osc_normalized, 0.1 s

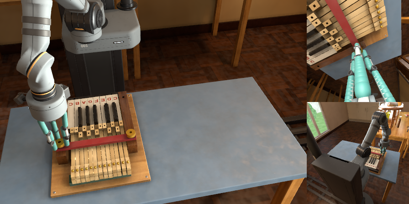R 531 -127 85, 0 -1 -100, 96 29 0, 28. Base. Camera 1217 46 840, -73 13 -67, 18 98 0

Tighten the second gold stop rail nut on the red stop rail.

[0.000, 0.000, 0.000, 0.002, 0.000, -0.294, 0.72, 0.000, 0.000, 0.000]
